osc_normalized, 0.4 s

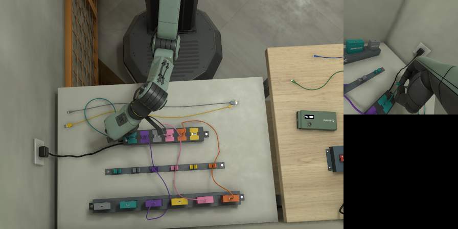R 621 -210 959, 8 -4 -100, 34 -94 7, 0, tips 22 46 128, 25 64 130, 8 54 76, -13 51 67. Base. Camera 818 -55 2269, -20 1 -98, 5 100 0

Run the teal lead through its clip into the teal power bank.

[0.355, -0.145, -0.111, 0.002, 0.109, -0.341, 1.00, 0.000, 0.000, 0.000, 0.000, 0.000, 0.000, 0.000, 0.000, 0.000, 0.000, 0.000, 0.000, 0.000, 0.000, 0.000]
